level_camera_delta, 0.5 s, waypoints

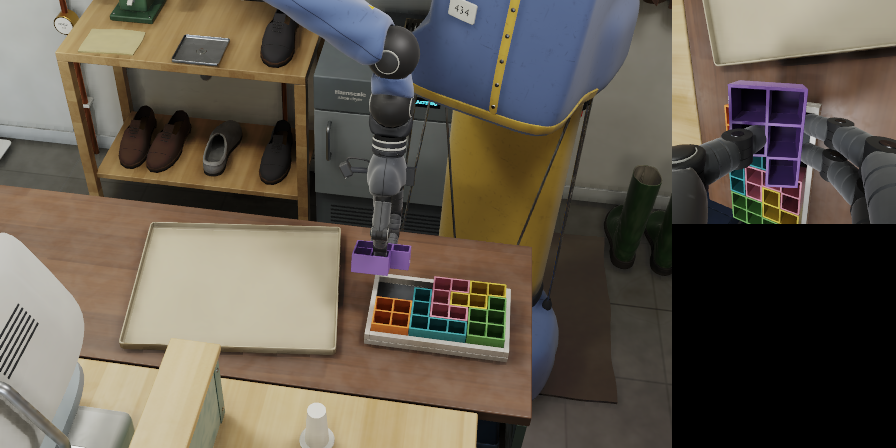R 92 1144 1167, -4 93 -35, 17 36 92, 29, tips 0 -27 176, 15 25 178, -15 25 178. Base. Camera 1266, 0 68 73, 100 -1 0

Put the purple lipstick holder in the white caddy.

R540518483540498496485t500515495i500487496m500487496 B500500500
